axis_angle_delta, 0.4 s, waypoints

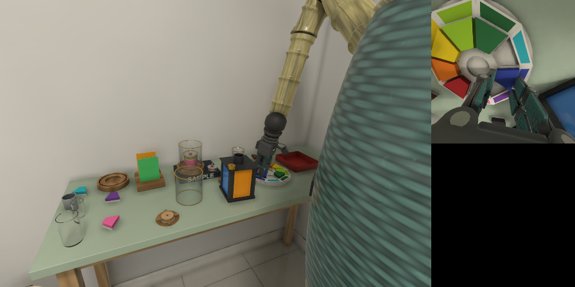R 468 -455 44, 17 -1 -98, 5 100 0, 37. Base. Camera 167 350 474, 53 -77 -35, -82 -57 2

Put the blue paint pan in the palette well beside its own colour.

position: 0.0 0.0 0.0; rotation: -0.66 0.76 0.01 0.5; gripper: 5.2
base: 0.0 0.0 0.0
